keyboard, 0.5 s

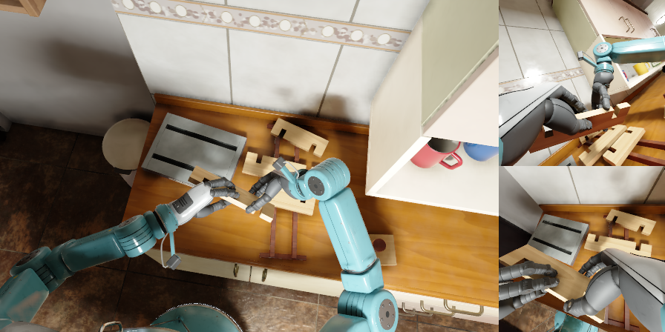R 17 893 263, -74 55 -40, 11 68 73, 56, tips 16 10 124, 20 81 126, 4 81 125. L -36 872 260, 71 66 25, -44 69 -58, 9, tips 14 -38 125, 21 -61 127, 2 -61 128. Base. Camera 1044, 1 93 36, 100 -1 0

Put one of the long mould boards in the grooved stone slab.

R> z8 thumb 0 -21 2 index 0 16 1 middle -1 12 1 L> x9
